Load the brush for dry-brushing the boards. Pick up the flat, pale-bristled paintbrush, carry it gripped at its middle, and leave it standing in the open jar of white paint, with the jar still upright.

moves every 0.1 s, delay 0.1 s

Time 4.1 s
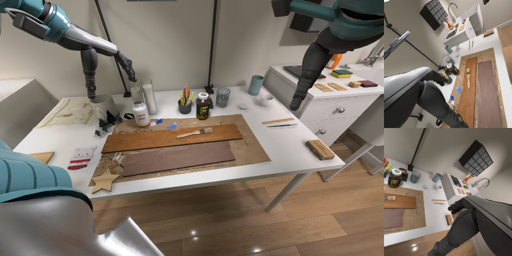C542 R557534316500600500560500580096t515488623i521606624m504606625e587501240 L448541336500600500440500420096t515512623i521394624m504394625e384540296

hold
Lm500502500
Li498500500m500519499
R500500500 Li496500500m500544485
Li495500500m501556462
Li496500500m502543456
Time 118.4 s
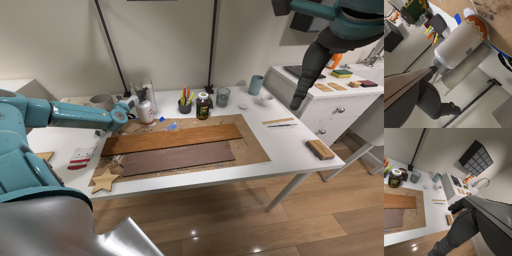C542 R557534316500600500560500580096t515488623i521606624m504606625e587501241 L415590407436500577423500436096t515483625i527356597m505344599e393543309

hold
hold
hold
hold
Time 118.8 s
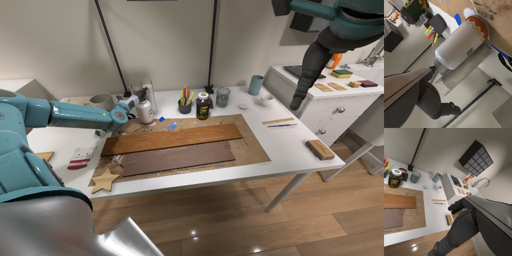C542 R557534316500600500560500580096t515488623i521606624m504606625e587501241 L415590407436500577423500436096t515483625i527357597m505344599e393543309

hold
hold
hold
hold
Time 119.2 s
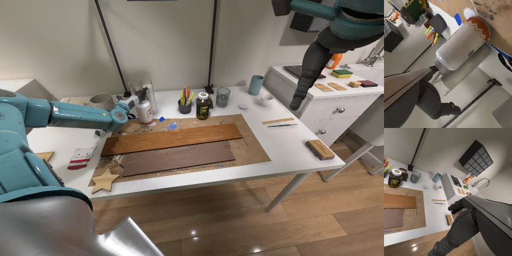C542 R557534316500600500560500580096t515488623i521606624m504606625e587501241 L415590407436500577423500436096t515483625i527357597m505344599e393543309

hold
hold
hold
hold
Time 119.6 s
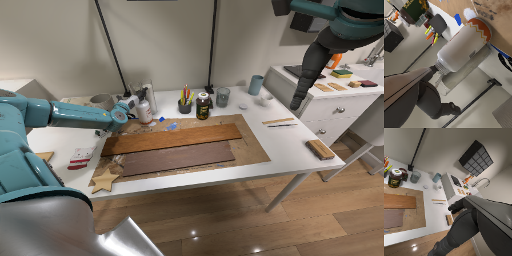C542 R557534316500600500560500580096t515488623i521606624m504606625e587501241 L415590407436500577423500436096t515483625i527357597m505344599e393543309

hold
hold
hold
hold
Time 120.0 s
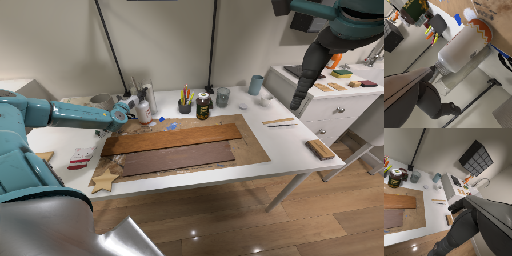C542 R557534316500600500560500580096t515488623i521606624m504606625e587501241 L415590407436500577423500436096t515483625i527357597m505344599e393543309

hold
hold
hold
hold
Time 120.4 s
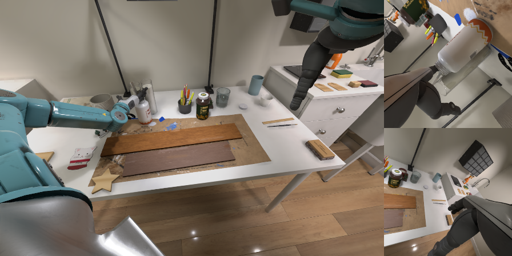C542 R557534316500600500560500580096t515488623i521606624m504606625e587501241 L415590407436500577423500436096t515483625i527357597m505344599e393543309

hold
hold
hold
hold
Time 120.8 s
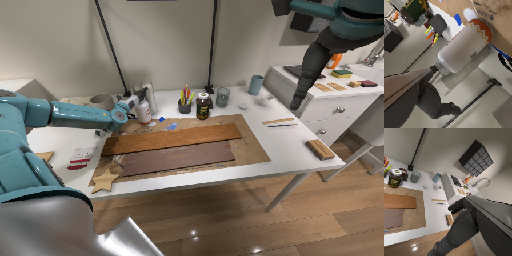C542 R557534316500600500560500580096t515488623i521606624m504606625e587501241 L415590407436500577423500436096t515483625i527357597m505344599e393543309

hold
hold
hold
hold
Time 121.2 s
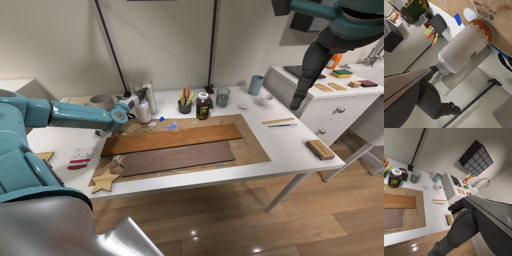C542 R557534316500600500560500580096t515488623i521606624m504606625e588501241 L415590407436500577423500436096t515483625i527357597m505344599e393543309

hold
hold
hold
hold
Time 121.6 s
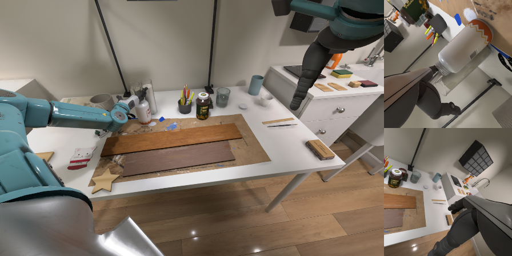C542 R557534316500600500560500580096t515488623i521606624m504606625e587501241 L415590407436500577423500436096t515483625i527356597m505344599e393543309

hold
hold
hold
hold
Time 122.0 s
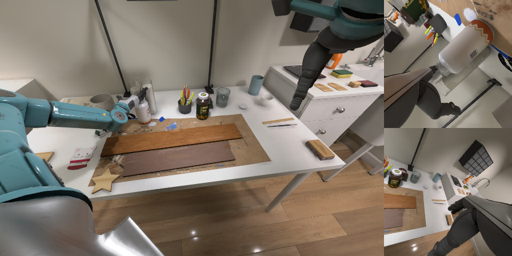C542 R557534316500600500560500580096t515488623i521606624m504606625e588501241 L415590407436500577423500436096t515483625i527357597m505344599e393543309

hold
hold
hold
hold
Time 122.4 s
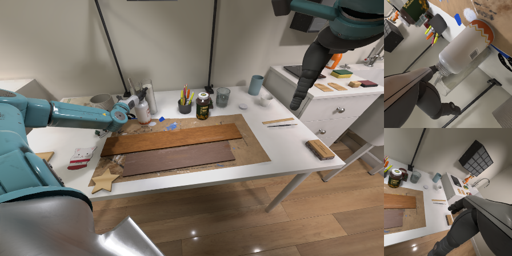C542 R557534316500600500560500580096t515488623i521606624m504606625e587501241 L415590407436500577423500436096t515483625i527357597m505344599e393543309

hold
hold
hold
hold
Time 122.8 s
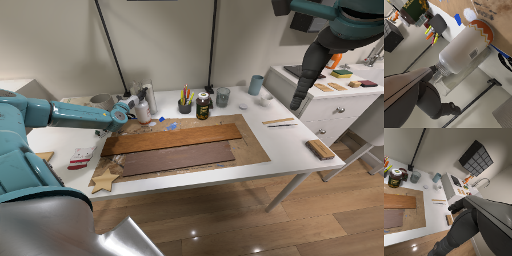C542 R557534316500600500560500580096t515488623i521606624m504606625e587501241 L415590407436500577423500436096t515483625i527357597m505344599e393543309

hold
hold
hold
hold
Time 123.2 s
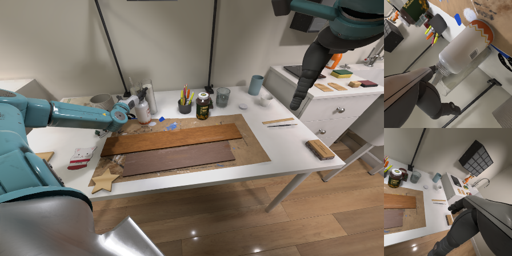C542 R557534316500600500560500580096t515488623i521606624m504606625e588501241 L415590407436500577423500436096t515483625i527357597m505344599e393543309

hold
hold
hold
L508500495
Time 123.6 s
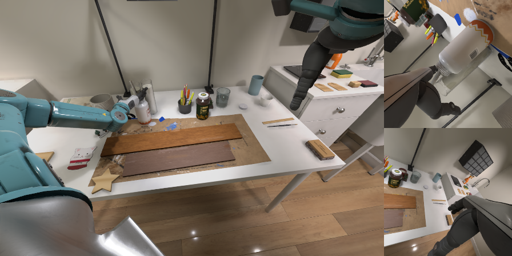C542 R557534316500600500560500580096t515488623i521606624m504606625e587501241 L415590407436500577423500436096t515483625i527357597m505344599e393543309

L516500490
L519500487
L519500487
L519500487
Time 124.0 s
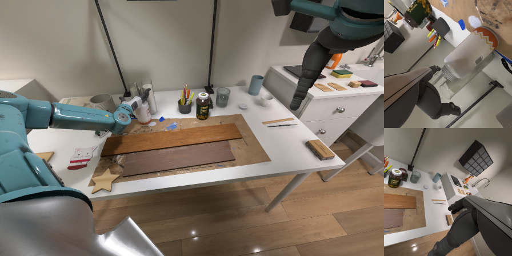C542 R557534316500600500560500580096t515488623i521606624m504606625e587501241 L420590404436500577423500436096t515483625i527357597m505344599e393544309

L518500488
L511500492
L504500497
hold
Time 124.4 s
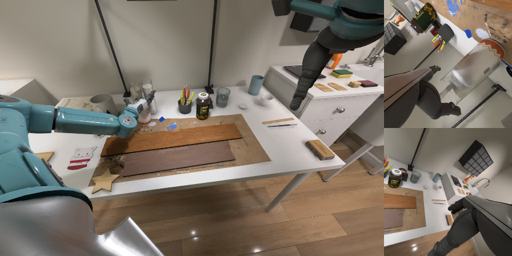C542 R557534316500600500560500580096t515488623i521606624m504606625e587501241 L427590399436500577423500436096t515483625i527357597m505344599e393547309

hold
hold
hold
hold
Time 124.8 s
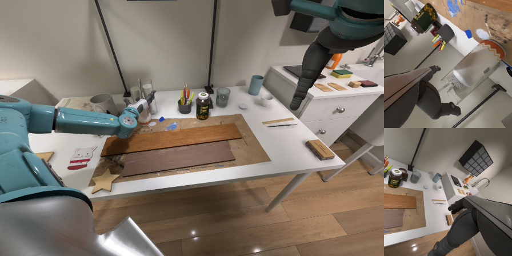C542 R556534316500600500560500580096t515488623i521606624m504606625e587501241 L427590399436500577423500436096t515483625i527357597m505344599e393547309

L503501499500503500500t499507500i496538525m499547528
L505501498500506500500t499510500i495551529m499563527
L506501497500507500500t498509500i495544522
L507501497500507500500t498505500i497529507m500531503
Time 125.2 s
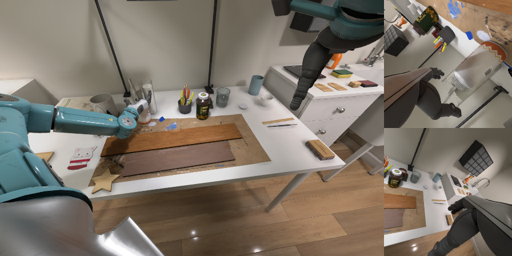C542 R557534316500600500560500580096t515488623i521606624m504606625e587501241 L428590399439500579421500439091t515488625i524385618m504380624e393545309

L507501497500506500500t501502500i499514501m500515499
L507502498500506500500t501500500
L506502498500507500500t502500499
L506501497500507500500t503500500
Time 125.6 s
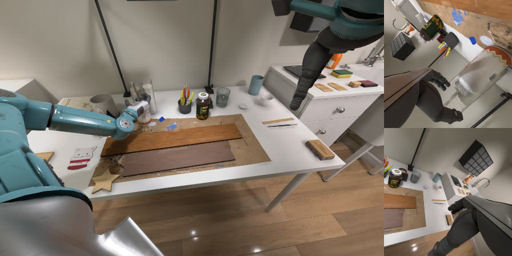C542 R557534316500600500560500580096t515488623i521606624m504606625e587501241 L432590398446500584416500446064t515492625i521413625m504413626e393543309

L506501497500507500500t500500499
L506501498500507500500
L506501498500506500500t499500500
L506501498500506500500
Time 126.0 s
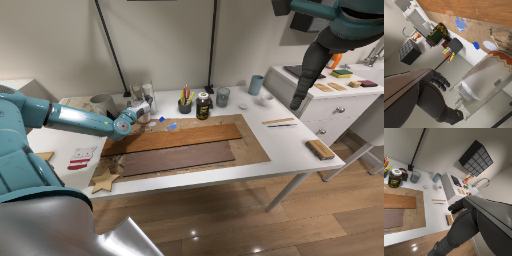C542 R557534316500600500560500580096t515488623i521606624m504606625e587501241 L434591397455500590410500455062t516492624i521414625m504415625e393539309

L504500498
hold
L500500500
hold
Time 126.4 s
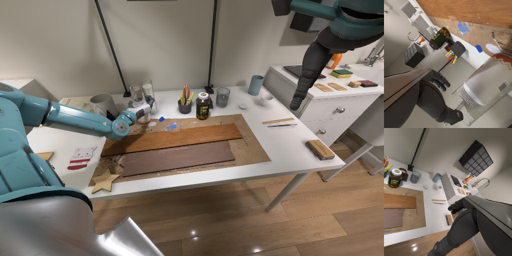C542 R557534316500600500560500580096t515488623i521606624m504606625e587501241 L436591397460500592408500460063t515492625i521414625m504415625e393538310

hold
hold
hold
hold
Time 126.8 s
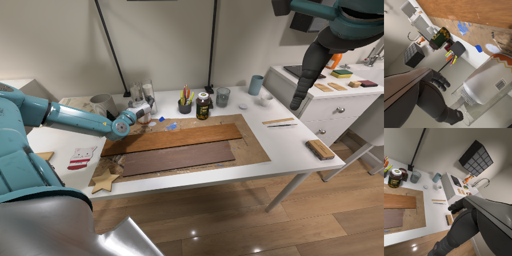C542 R557534316500600500560500580096t515488623i521606624m504606625e587501241 L436591397460500592408500460063t515492625i521414625m504415625e393538310

hold
hold
L497500509
L493500518
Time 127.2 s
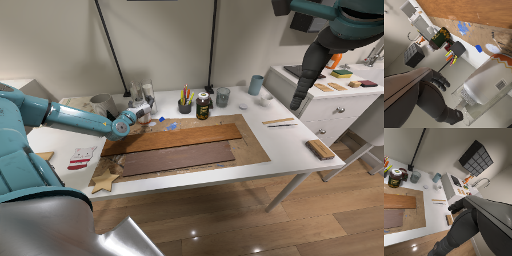C542 R557534316500600500560500580096t515488623i521606624m504606625e587501241 L436591397460500592408500460063t515492625i521414625m504415625e393538310

L491501522
L492501522
L492500522
L492501521
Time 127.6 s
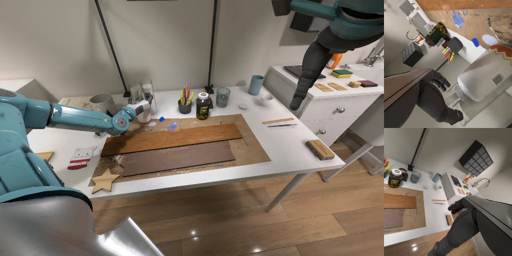C542 R557534316500600500560500580096t515488623i521606624m504606625e588501241 L433591405460500592408500460063t515492625i521414625m504415625e393543309

L495500513
hold
L500499500500501500500
hold
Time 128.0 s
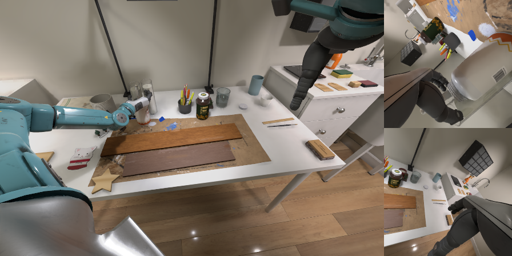C542 R557534316500600500560500580096t515488623i521606624m504606625e588501241 L431591411460500592408500460063t515492625i521414625m504415625e393547309

L500501500
hold
hold
hold
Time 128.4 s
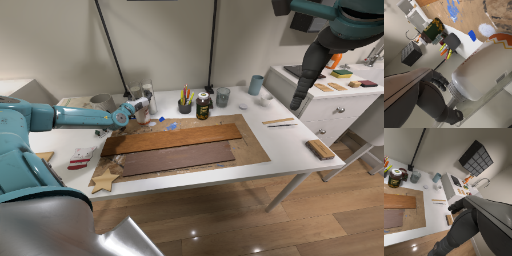C542 R557534316500600500560500580096t515488623i521606624m504606625e588501241 L431591411461500592408500461063t515492625i521414625m504415625e393547309

hold
hold
L498500499t500496500i500506500m500505500
L497500499t500490500i500512500m500511500
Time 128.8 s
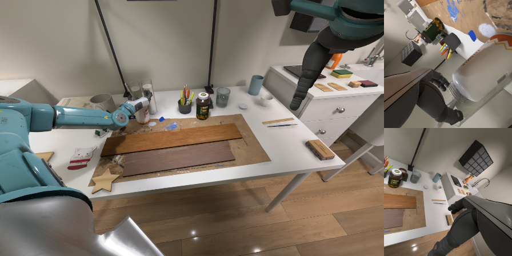C542 R557534316500600500560500580096t515488623i521606624m504606625e587501241 L431591411461500592408500461063t515492625i521414625m504415625e393547309

L496500498500499499500t500489500i500513500m500512500
L496501498t500502500i500512500m500512500
Li500511500m500512500
Li500511500m500512500
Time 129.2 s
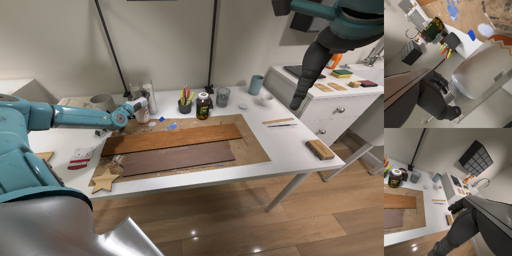C542 R557534316500600500560500580096t515488623i521606624m504606625e587501241 L429591410460500592408501460041t515484625i521427625m504427625e393546309

Li500511500m500512500
Lt500497500i500501500m501500500
Lt500488499i500502499m500500499
Lt500494500i500503500m500504500
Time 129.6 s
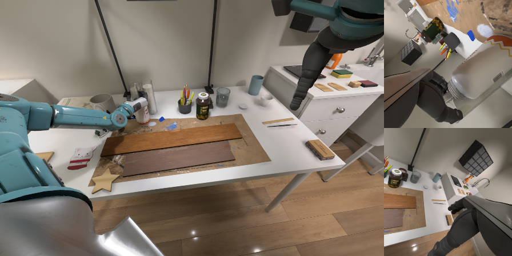C542 R557534316500600500560500580096t515488623i521606624m504606625e587501241 L429592410460500592408501460036t515490625i521439625m504439625e393546309

Lt500491500i500504500m500505500
Lt500490500
Lt500489500i500503500m500502500
Lt500492499i500505499m500504499
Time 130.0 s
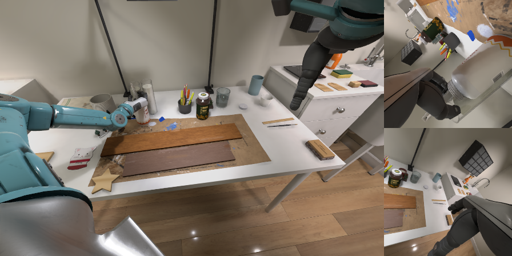C542 R557534316500600500560500580096t515488623i521606624m504606625e588501241 L429592410460500592408501460023t515480625i521441625m504441625e393546309

Lt501487497i499511497m500506498
Lt501482494i499514495m500509497
Lt501484495i499511496m500505498
Li500508497m500506498
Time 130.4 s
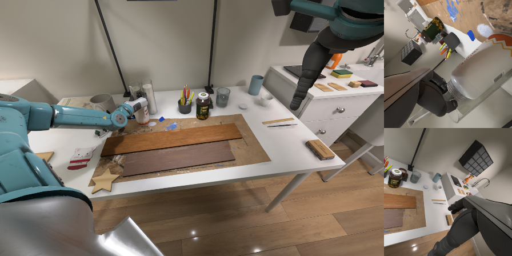C542 R557534316500600500560500580096t515488623i521606624m504606625e588501241 L429592410460500592408501460001t516465622i521450623m504447624e393546309

Lt499507503i501492503m500493502
Lt500507503i500493502m500493502
Lt500503502i500495501m500494502
Lt501494499i499505499m500504500
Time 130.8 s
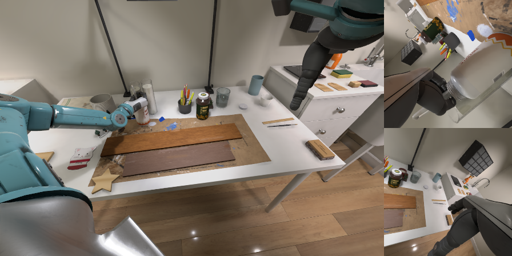C542 R557534316500600500560500580096t515488623i521606624m504606625e588501241 L429592410460500592408501460004t515466623i521447624m504446624e393546309

Lt501486496i499508497m500504499
Lt501486495i499508497m500504498
Lt499501502i501494502m500495501
hold
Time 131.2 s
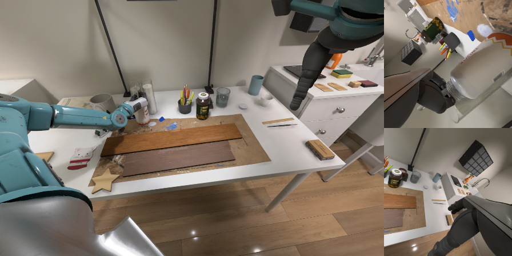C542 R557534316500600500560500580096t515488623i521606624m504606625e588501241 L429592410460500592408501460000t515459622i520450623m504449623e393546309

Lt500504503
Lt500505501i500499500m500504501
Lm500504500
Lm500505500
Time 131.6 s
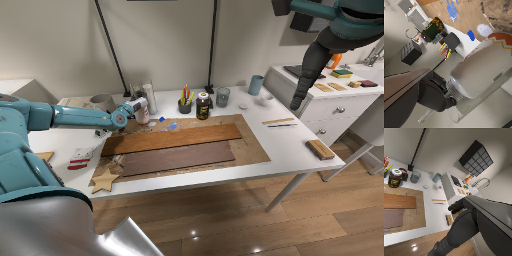C542 R557534316500600500560500580096t515488623i521606624m504606625e588501241 L429592410460500592408501460005t515464625i521444626m504444625e393546309

Lt501493499i500503499m500499499
Lt501487497i499506498m500500499
Lt502480494i499510496m500502498
Lt502481493i499511496m501505498
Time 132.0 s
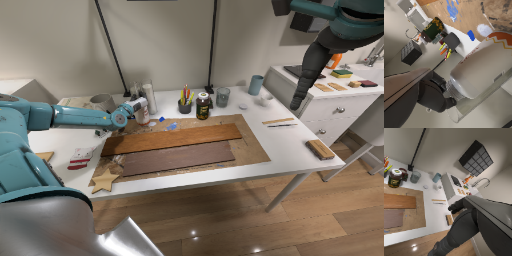C542 R556534316500600500560500580096t515488623i521606624m504606625e588501241 L429592410460500592408501460000t515461624i521446625m504447625e393546309

Lt500505501i500499501m500501501
Lt500504501i500498501m500498501
Lt500502500i500499500m500499500
Lt501497500i500501500
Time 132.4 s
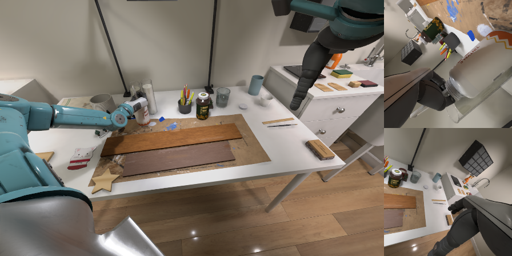C542 R557534316500600500560500580096t515488623i521606624m504606625e588501241 L429592410460500592408501460000t515459623i521446625m504448625e393546309

Lt501490497i500506498m500503499
Lt502483494i499511496m500505498
Lt502484493i499511495m500505498
Lt501492497i500506497m500502499
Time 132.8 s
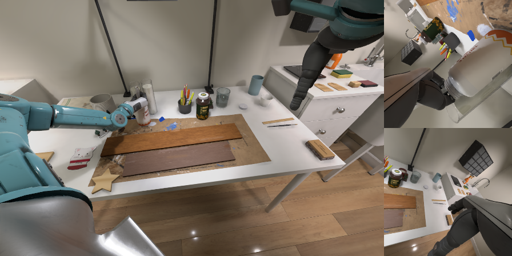C542 R557534316500600500560500580096t515488623i521606624m504606625e587501241 L429592410460500592408501460000t515456623i521447625m504449624e393546309

Lt501501500i501500500m500499501
Lt500503500
Lt500502500
hold
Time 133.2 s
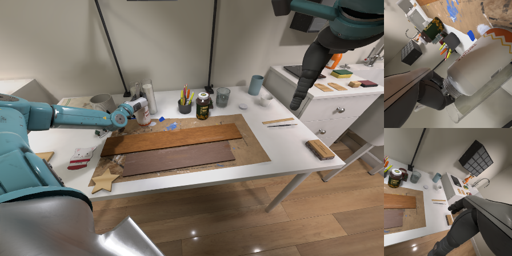C542 R557534316500600500560500580096t515488623i521606624m504606625e587501241 L429592410460500592408501460000t515457623i522446625m504449625e393546309

Lt501497499i499503499m500501499
Lt501489496i499507497m500503498
Lt502484493i499511495m501505497
Lt501491497i500506498m500502499
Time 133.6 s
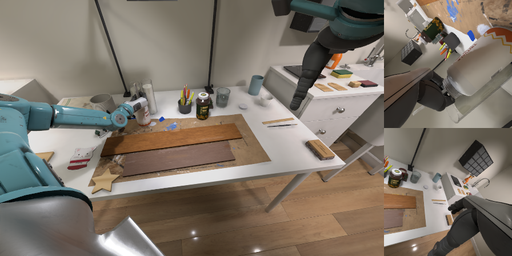C542 R557534316500600500560500580096t515488623i521606624m504606625e588501241 L429592410460500592408501460000t515457622i521447625m504449624e393546309

Lt501501501i500500501m500499501
Lt500503501i500499500
hold
hold
